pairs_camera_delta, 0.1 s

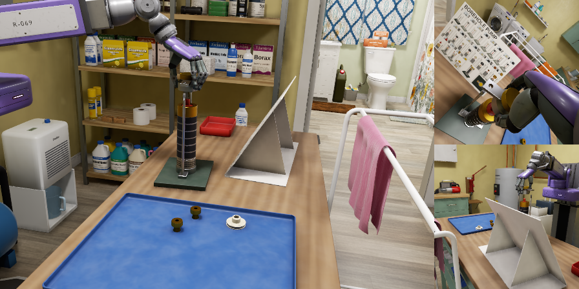R -83 -173 1096, -5 94 34, 99 8 -8, 49, tips 15 16 122, 22 80 123, 4 80 123, -12 73 120, -28 75 108. Base. Camera 503, 5 -94 -34

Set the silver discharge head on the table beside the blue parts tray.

position x=+1 y=-12 z=-41 rotation rx=+0.1 ry=-3.7 rz=-1.2 grip=-14 thumb thumb_x=+3 thumb_y=+35 thumb_z=-12 index index_x=-1 index_y=-20 index_z=-3 middle middle_x=+1 middle_y=-17 middle_z=-4 ring ring_x=+0 ring_y=+0 ring_z=+0 little little_x=+0 little_y=+0 little_z=+0 | base forward=+0 left=+0 turn_left=+0.0
